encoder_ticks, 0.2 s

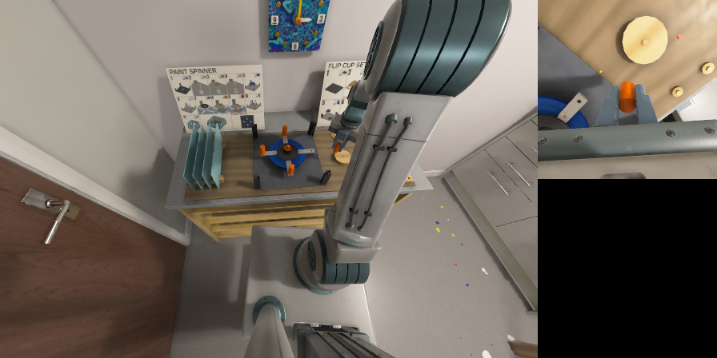R joints -4 19 -19 117 9 45 13, 477 -96 117, 0 0 -100, -56 -83 0, 19. Torso joints 514. Base. Camera -9 154 660, 51 3 -86, 5 -100 0
2007,2266,1828,3382,2148,2556,2195,19,514,0,0,2048

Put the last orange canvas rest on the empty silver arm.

1941,2271,1846,3374,2145,2558,2281,9,514,0,0,2048
